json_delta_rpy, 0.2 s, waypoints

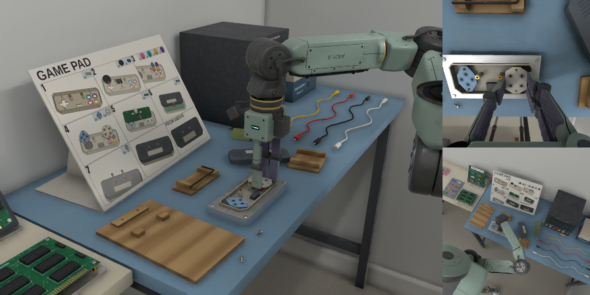R 572 -52 41, 0 0 -100, 4 -100 0, 37. Base. Camera 152 703 487, 52 -75 -41, -82 -57 0

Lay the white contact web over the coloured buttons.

{"arm": {"position": {"x": 0.2, "y": 0.0, "z": -0.1}, "rotation": {"roll": 0.2, "pitch": 0.2, "yaw": 0.6}, "grip": 0.34}, "base": {"forward": 0.1, "left": 0.4, "turn_left": 0.0}}
